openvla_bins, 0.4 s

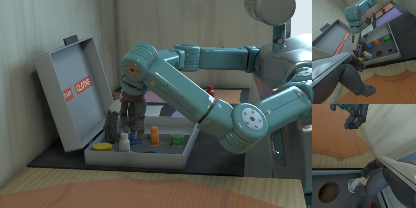R -95 94 1460, 3 97 25, -83 17 -53, 37, tips 15 20 125, 22 72 126, 4 71 125. L -54 69 1262, 4 97 25, 37 21 -90, 60, tips 15 -9 124, 21 -83 126, 4 -84 126. Base. Camera 540, -3 -97 -25

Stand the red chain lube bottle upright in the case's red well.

128 116 125 128 128 128 98 128 128 128 128 128 128 128 128 128 128 128 128 128 128 128 159 128 128 128 128 128 128 128 128 128 128 128 128
